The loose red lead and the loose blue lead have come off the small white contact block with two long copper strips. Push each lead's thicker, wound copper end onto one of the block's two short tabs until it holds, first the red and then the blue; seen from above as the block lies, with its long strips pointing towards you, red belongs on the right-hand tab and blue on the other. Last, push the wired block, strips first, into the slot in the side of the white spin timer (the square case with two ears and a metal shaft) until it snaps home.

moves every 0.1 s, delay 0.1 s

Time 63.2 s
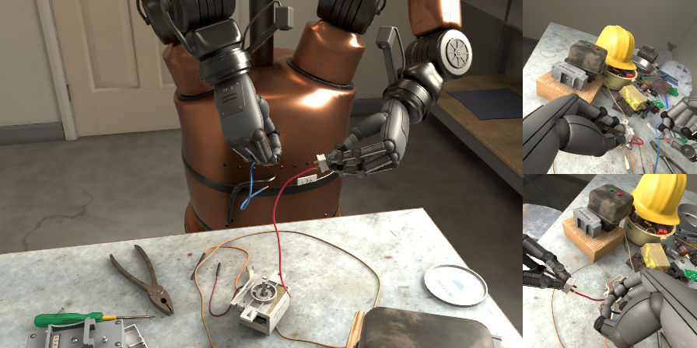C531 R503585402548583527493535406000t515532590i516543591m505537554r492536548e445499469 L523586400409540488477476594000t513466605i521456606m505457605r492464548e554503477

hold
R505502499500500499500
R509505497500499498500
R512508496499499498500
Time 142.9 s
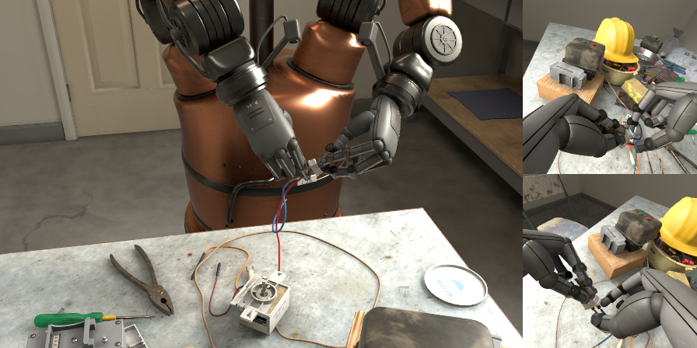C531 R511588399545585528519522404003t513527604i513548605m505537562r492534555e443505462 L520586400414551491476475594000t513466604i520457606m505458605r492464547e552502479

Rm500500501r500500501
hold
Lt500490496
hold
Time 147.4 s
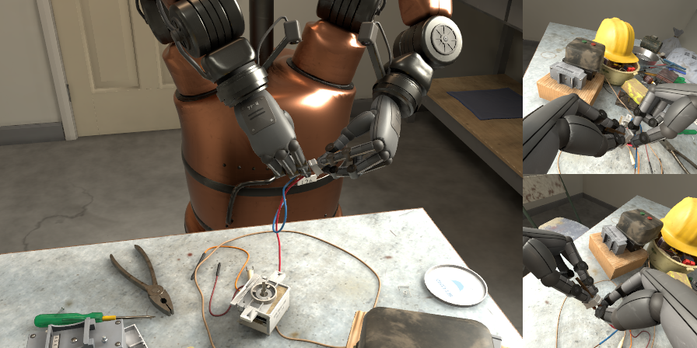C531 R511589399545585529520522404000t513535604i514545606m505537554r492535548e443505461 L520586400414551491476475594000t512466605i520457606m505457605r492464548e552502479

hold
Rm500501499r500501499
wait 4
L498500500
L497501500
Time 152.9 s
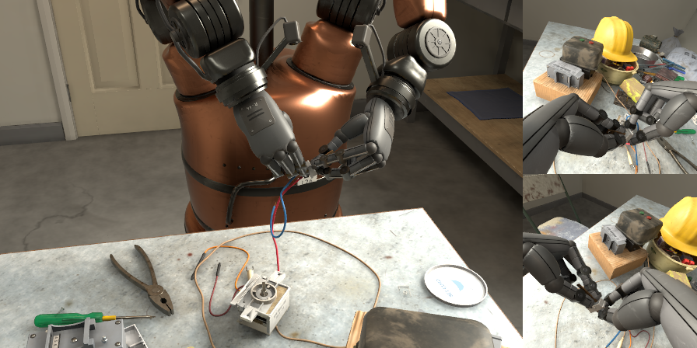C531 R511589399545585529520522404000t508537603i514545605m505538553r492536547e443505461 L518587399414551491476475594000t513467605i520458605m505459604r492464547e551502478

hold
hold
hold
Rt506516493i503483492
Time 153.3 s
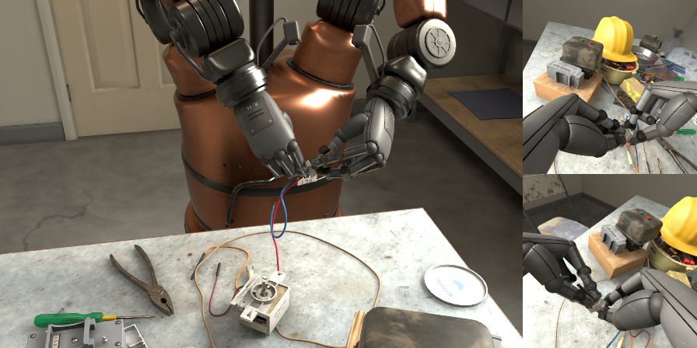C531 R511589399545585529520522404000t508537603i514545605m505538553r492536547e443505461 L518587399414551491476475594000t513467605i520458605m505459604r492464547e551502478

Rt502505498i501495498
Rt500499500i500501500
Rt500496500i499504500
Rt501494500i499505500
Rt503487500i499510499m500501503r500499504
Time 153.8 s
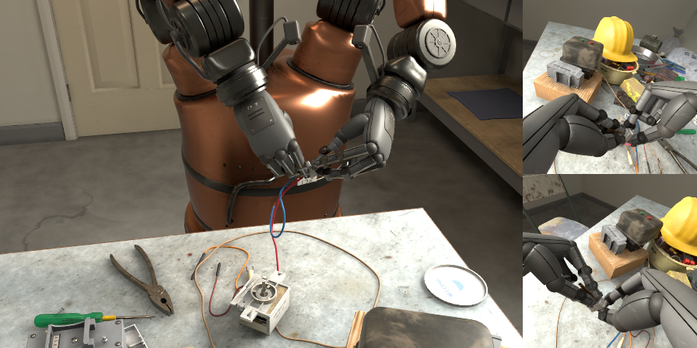C531 R511589399545585529520522404000t508535603i514547606m505538553r492536547e443505461 L518587399414551491476475594000t513466605i520458606m505458604r492464547e551502478

Rt504489501i499511499m500500504r500498505
Rt503493501m500499507r500498507
Ri499502501m500499504
Rt501500501i500498501m500500503r500500503
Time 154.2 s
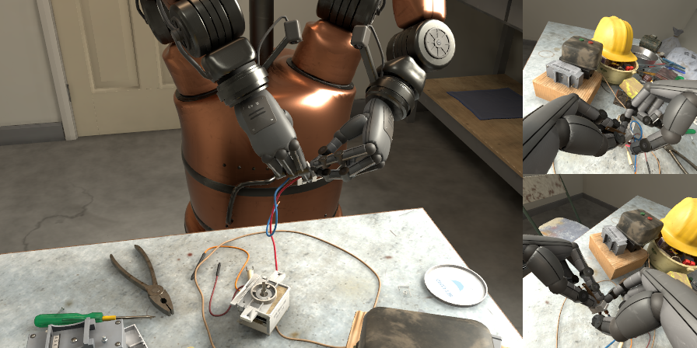C531 R511588399545585529520522404011t511524604i513558604m505537558r492534553e443505461 L518587399414551491476475594000t513466604i520457606m505457605r492464547e551502478

Rt501500500m500500502
Rr500500501
Rm500500502
R499500500
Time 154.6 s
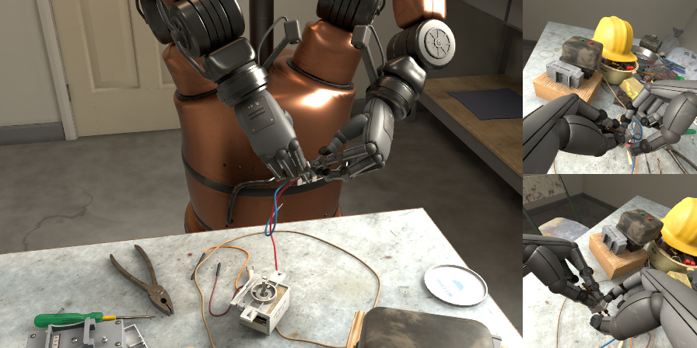C531 R511588399545585529520522404010t512524604i513556606m505537560r492534555e443505461 L518587399414551491476475594000t513466604i520457606m505457605r492464547e551502478

R497500500
R496501500m500500501
R495501499
R494500499
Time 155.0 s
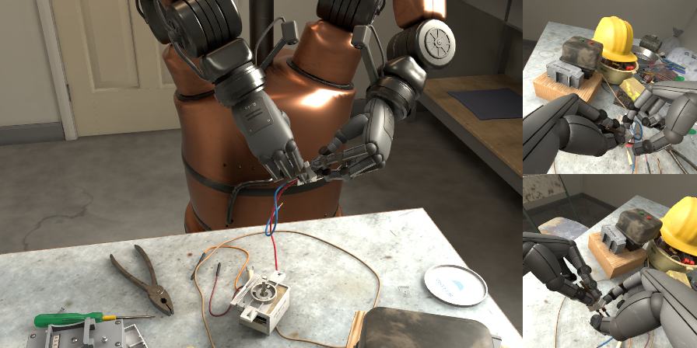C531 R510589399545585529520522404010t512524604i513555606m505537561r492534555e442505461 L518587399414551491476475594000t513466604i520457606m505457605r492464547e551502478

R494500499m500499501
hold
hold
Rt500498500i500501500
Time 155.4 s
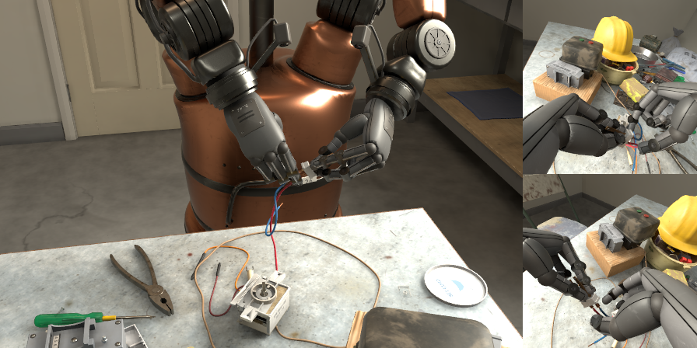C531 R508589399545585529520522404009t512524604i513555606m506536562r492534555e441505461 L518587399414551491476475594000t513466604i520457606m505457605r492464547e551502478

R500500500500500498500t500492500i500507500 L501501501502499502500
R500500500501500496500t500493500 L501502501504498505500
R500501500502499493500 L502503500505497508500
R500501500503499491500 L503504501507496511500
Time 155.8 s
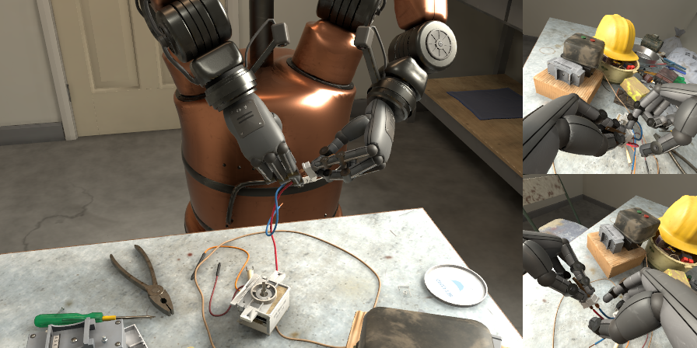C531 R508589399548583530521522405018t512518604i513561606m506536563r492534555e438507460 L518588399412547491475471592000t513466604i520457606m505457605r492464547e552503477

R500502500503499489500 L503505501508496513500m499505498
R500502500503499488500 L503505502509496514500
R500503500504500488500 L503506502510495514500
R500503500504501488500 L502506502510495514500
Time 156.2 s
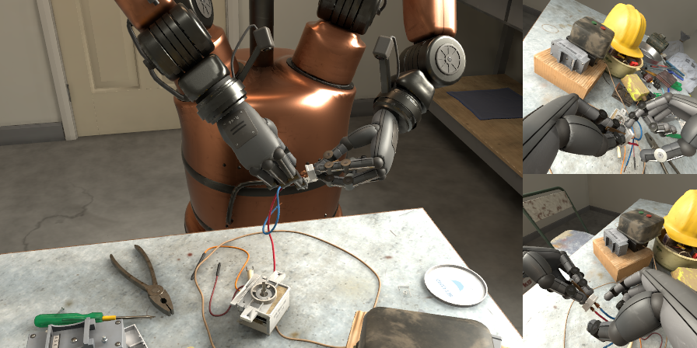C531 R508590399560572534526522406020t512517604i513562606m506536563r492534555e428516457 L520589400405530490477455586000t513466604i520457606m505457605r492464547e556506474

R500503500504501488500 L502506502509495514500e503508492
R500503500504502488500 L502505502509495514500
R500502501505503488500 L502505502510495514500
R500503501505503488500 L502506503510495514500
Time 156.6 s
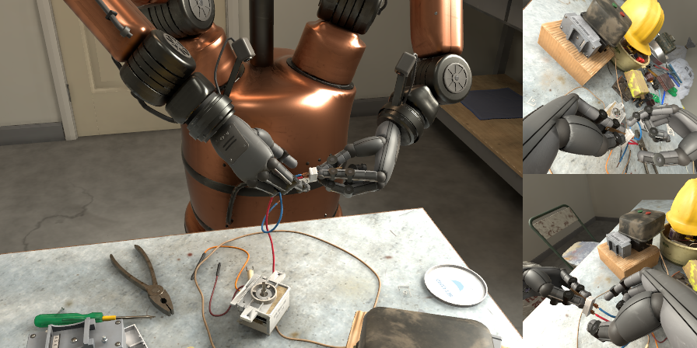C531 R509591399573558536528523407020t512517604i513562606m506536563r492534555e419526454 L520591401402511486482439577000t513466604i520457606m505457605r492464547e558510470

R500503501504504488500 L502505503509495514500
R500503501504505489500 L501505503509495514500
R500503501504505490500 L501505503509496513500
R500503501504504491500 L500504503508496512500
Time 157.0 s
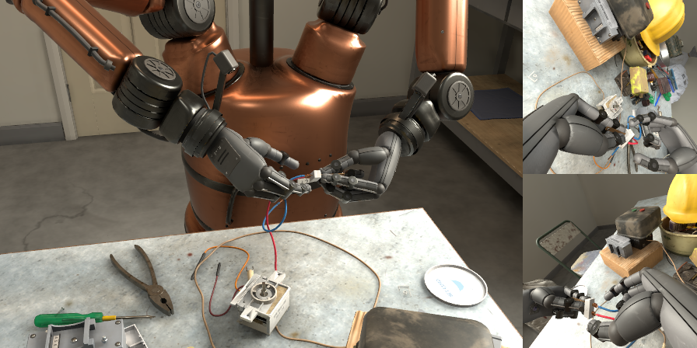C531 R509591399582545535526525407020t512517604i513562606m506536563r492534555e413534454 L521593401402496480489427567000t513466604i520457606m505457605r492464547e560513468

R500502501503504493500 L500503502506497509500
R500501501502503495500 L500502502504498506500
L500500501502499503500
hold
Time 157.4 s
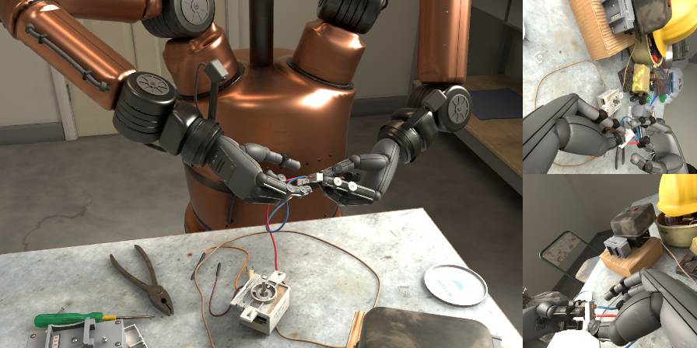C531 R510592399589534532524526406020t512517604i513562606m506536563r492534555e408542454 L521594402405484474497420560000t513466604i520457606m505457605r492464547e562516467

hold
hold
hold
hold
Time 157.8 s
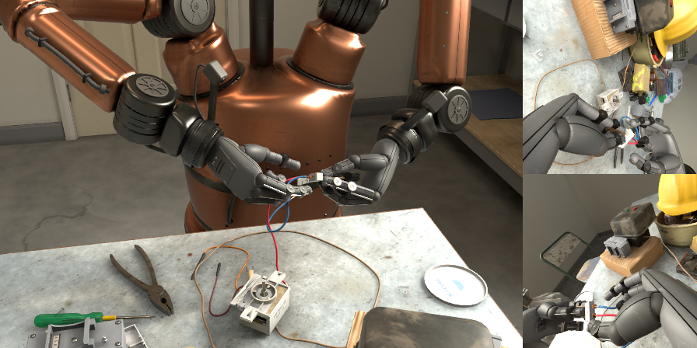C531 R510592399589533532524526407020t512517604i513562606m506536563r492534555e408543454 L521594402405484474498420559000t513466604i520457606m505457605r492464547e562516467

hold
hold
Rt500497501i499504501
Rt500489502i499513501
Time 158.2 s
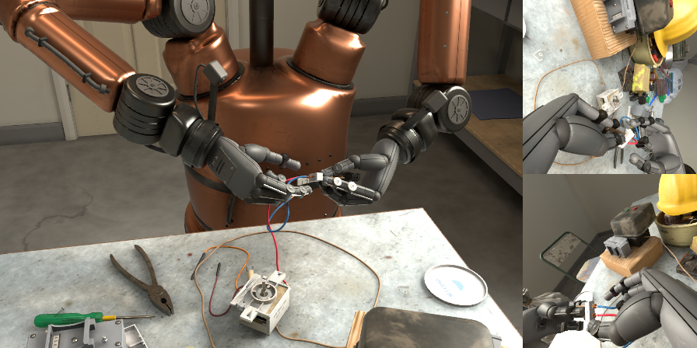C531 R510592399589533532524526407021t512516604i513563606m506536563r492534555e408543454 L521594402405484474498420559000t513466604i520457606m505457605r492464547e562516467

Rt501480501i500521500
Rt501477498i501522497
Rt501482497i501515497
hold
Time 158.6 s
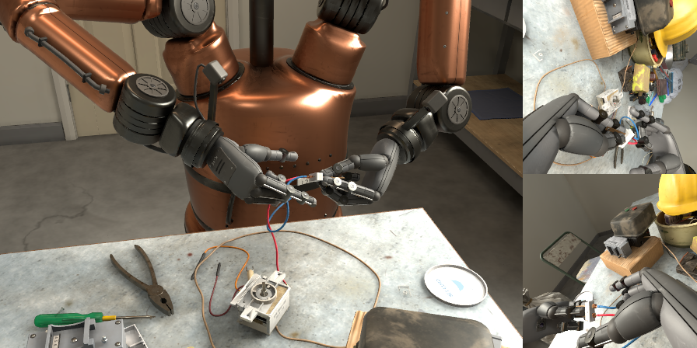C531 R510592399589533532524526407054t513494604i513585605m505536563r492534555e408543454 L521594402405484474498420559000t513466604i520457606m505457605r492464547e562516467

hold
hold
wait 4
R501500500t500507500i500493500
Rt500513497i500488495 Lt501490496
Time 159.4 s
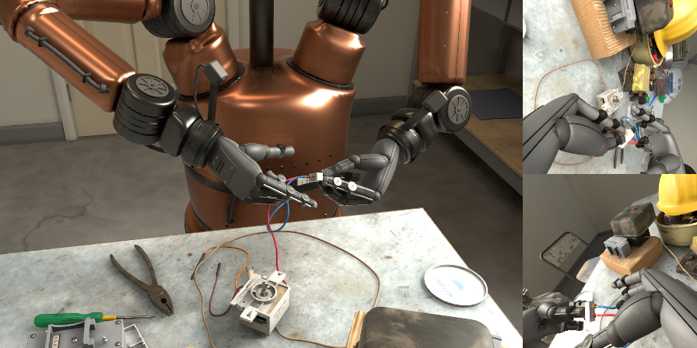C531 R510592399589533532524526407058t513490603i513587605m505536563r492534555e408543454 L521594402405484474498420559000t513466604i520457606m505457605r492464547e562516467

R502500500t500516490i500488493
Rt499514487i500488487
R501500501t500511489i500490490 Lt500491497m500503498
R501500501t501511494i501490494 Lt500493498i499502499
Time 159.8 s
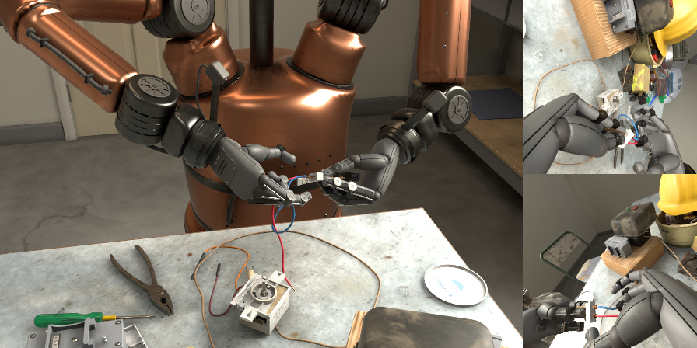C531 R510592399589533532524526407033t513507594i513571595m505536563r492534555e408543453 L521594402405484474498420559000t513466604i520457606m505458605r492464547e562516467

Rt501511498i501490498 Lr500500501
R502500500t501512500i501488500
R502500500i502488500
Ri501495500
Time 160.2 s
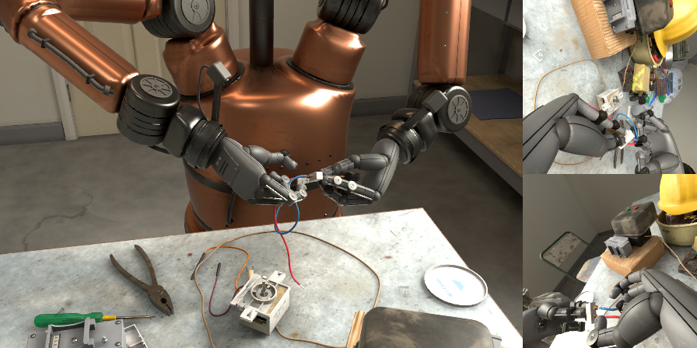C531 R511593399589533532524526407014t514520591i514558592m505536563r492534555e409543453 L521594402405484474498420559000t512467605i520459605m505458605r492464548e562516467

R501499501t500503500i500496500
R502500501t500502500i500499500
Rt500496499i501496499m500500499
R502500500t500499500i500499500m500501500
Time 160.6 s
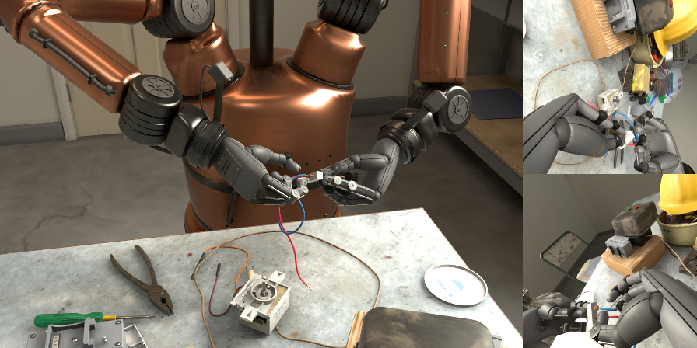C531 R512593399589533532524526407007t514525591i515553592m506536562r492534555e409543453 L521594402405484474498420559000t512467605i520459605m505458605r492464548e562516467

Rt500500499i500498499
Rt501506498i501496498m500500498r500500498 Lt502491497m500502499
R502500501t500500499i500499500m499500500r500500501
Rt501503499i501496499m500500499r500500499
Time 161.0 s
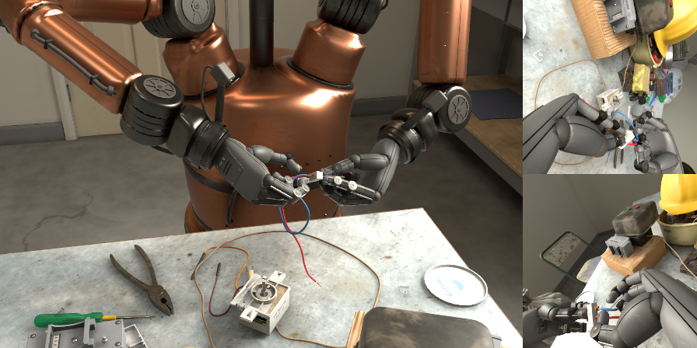C531 R512593399589533532524526406004t515526589i516549590m505537561r492534554e409543452 L521594402405484474498420559000t512467605i520459605m505457605r492464548e562516467

R502500501t500501501i499503501m500500502r500500501
Ri499503501
R502500500
hold
